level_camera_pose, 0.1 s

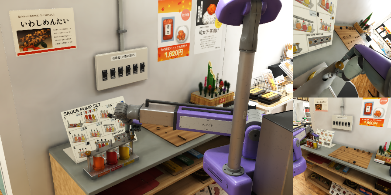R -87 783 1441, 1 100 0, 47 0 88, 8, tips 18 27 122, 15 67 123, 7 32 70, -8 28 65, -17 31 56. Base. Camera 925, 0 36 93, 100 0 0
R478696610501600500547500588008t500500500i500500500m500500500r500500500l500500500 B500500500

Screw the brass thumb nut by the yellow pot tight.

R478696610501600500531500595007t499500500i501499500m500499500l500500501
